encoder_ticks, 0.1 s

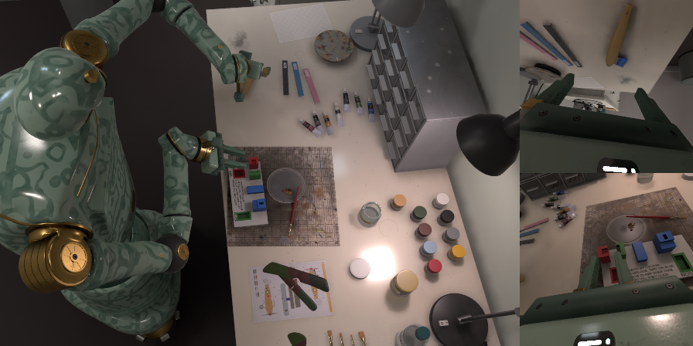R joints 45 -10 -85 89 18 -115 -62, 441 137 78, 82 4 -58, 5 -100 0, 29. L joints 72 64 -86 110 72 -117 -20, 482 453 99, 25 62 -74, -93 37 -1, 110. Torso joints 286. Base. Camera 422 -522 1354, 5 43 -90, 100 -6 3
2562,1937,1085,3060,2257,739,1347,29,2862,2776,1069,3298,2872,721,1816,110,286,0,0,2048

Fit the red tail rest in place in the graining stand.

2586,1932,1067,3000,2248,806,1348,29,2862,2776,1069,3298,2871,722,1816,110,286,0,0,2048
